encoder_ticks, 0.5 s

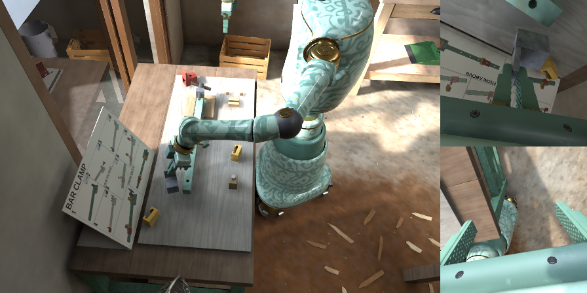R joints 86 64 -78 117 -132 116 15, 420 -296 197, 1 0 -100, -1 -100 0, 110. L joints 94 70 -100 76 -117 67 10, 559 555 154, 40 13 -91, -31 95 0, 8. Torso joints 356. Base. Camera 337 1235 1171, 4 -62 -79, -100 -8 0
3025,2773,1164,3383,551,3363,2219,110,3123,2845,915,2908,711,2807,2158,8,356,0,0,2048

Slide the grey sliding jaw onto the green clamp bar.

3025,2773,1164,3382,552,3362,2217,110,3112,2955,938,2897,862,2787,1817,0,356,0,0,2048
